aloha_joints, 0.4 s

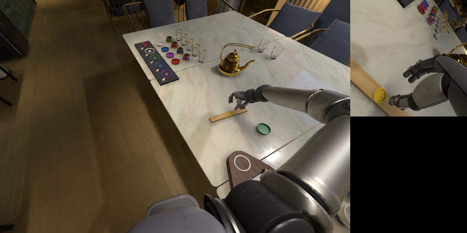R joints 135 67 5 82 -41 -18 -30, 502 -451 100, 0 0 -100, 100 8 -1, 38, tips 13 16 106, 18 66 106, 3 66 105, -8 34 55. Torso joints 762. Base. Head -15 55. Camera 122 -21 674, 55 -15 -82, -26 -97 0
[2.357, 1.167, 0.086, 1.432, -0.716, -0.310, -0.525, 0.47, 0.013, 0.016, 0.106, 0.018, 0.066, 0.106, 0.003, 0.066, 0.105, -0.008, 0.034, 0.055, 0.762, 0.000, 0.000, 0.000, -0.262, 0.958]

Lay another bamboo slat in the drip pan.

[2.204, 1.185, 0.204, 1.384, -0.687, -0.287, -0.578, 0.60, 0.012, 0.009, 0.104, 0.020, 0.070, 0.105, 0.005, 0.070, 0.105, -0.008, 0.034, 0.055, 0.762, -0.001, 0.000, 0.000, -0.262, 0.958]
